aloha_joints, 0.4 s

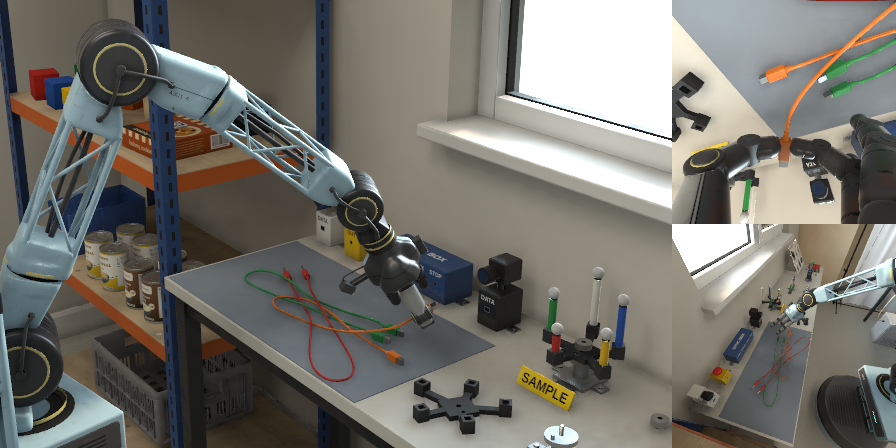R joints 26 18 -2 112 10 22 -93, 693 -315 826, 45 -18 -87, 52 85 10, 9, tips 0 -16 157, 30 95 176, 0 16 159, -30 97 176. Torso joints 228. Camera -642 -1431 1688, 66 66 -37, 71 -71 0
[0.460, 0.306, -0.029, 1.960, 0.179, 0.376, -1.624, 0.06, 0.000, -0.016, 0.157, 0.030, 0.095, 0.176, 0.000, 0.016, 0.159, -0.030, 0.097, 0.176, 0.228]

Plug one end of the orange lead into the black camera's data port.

[0.455, 0.507, 0.008, 1.619, 0.043, 0.794, -1.792, 0.00, 0.000, -0.005, 0.152, 0.030, 0.095, 0.176, 0.000, 0.000, 0.151, -0.030, 0.097, 0.176, 0.228]
